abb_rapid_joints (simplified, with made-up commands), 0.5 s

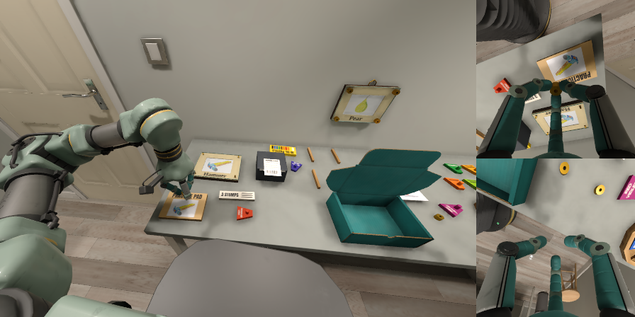R joints 130 88 -123 94 -129 120 -128, 363 -578 123, 0 0 -100, 5 -100 0, 34, tips 0 -25 146, 21 12 147, -21 13 146. L joints 82 52 -67 132 -132 133 136, 366 232 121, 0 -1 -100, -26 97 -1, 14, tips 0 15 146, 14 -7 146, -13 -7 146. Torso joints 262. Base. Camera 107 21 524, 73 13 -67, 18 -98 0
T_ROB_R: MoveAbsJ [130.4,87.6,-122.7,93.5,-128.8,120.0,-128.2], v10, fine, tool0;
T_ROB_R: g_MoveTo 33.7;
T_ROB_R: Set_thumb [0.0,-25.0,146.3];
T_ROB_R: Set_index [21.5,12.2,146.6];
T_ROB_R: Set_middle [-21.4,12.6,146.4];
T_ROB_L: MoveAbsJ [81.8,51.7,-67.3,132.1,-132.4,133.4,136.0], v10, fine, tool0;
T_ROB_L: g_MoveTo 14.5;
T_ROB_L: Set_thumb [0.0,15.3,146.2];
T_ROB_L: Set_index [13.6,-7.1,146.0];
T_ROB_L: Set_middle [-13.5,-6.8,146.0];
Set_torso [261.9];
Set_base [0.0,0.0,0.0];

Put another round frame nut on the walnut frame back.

T_ROB_R: MoveAbsJ [130.4,87.5,-122.7,93.8,-128.7,120.1,-128.0], v10, fine, tool0;
T_ROB_R: g_MoveTo 34.1;
T_ROB_R: Set_thumb [0.0,-24.9,146.3];
T_ROB_R: Set_index [21.8,12.4,146.7];
T_ROB_R: Set_middle [-21.5,12.8,146.6];
T_ROB_L: MoveAbsJ [81.7,52.0,-67.4,131.9,-132.4,133.3,135.7], v10, fine, tool0;
T_ROB_L: g_MoveTo 0.0;
T_ROB_L: Set_thumb [0.0,7.6,142.2];
T_ROB_L: Set_index [3.9,-1.3,141.1];
T_ROB_L: Set_middle [-3.7,-1.0,141.1];
Set_base [0.0,-1.4,-0.1];
